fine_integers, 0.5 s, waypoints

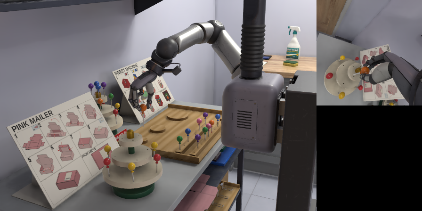R 379 74 303, 0 0 -100, 69 72 0, 17, tips 12 22 105, 21 51 106, 5 52 105, -9 36 47. Base. Camera -163 1025 676, 43 -84 -32, -90 -44 -3
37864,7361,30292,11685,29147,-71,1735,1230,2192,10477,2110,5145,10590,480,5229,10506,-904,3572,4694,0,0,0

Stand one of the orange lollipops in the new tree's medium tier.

38100,12756,24930,11432,29253,-65,264,1630,4392,9777,1815,3827,10122,459,4339,10113,-904,3672,4694,0,-2,0
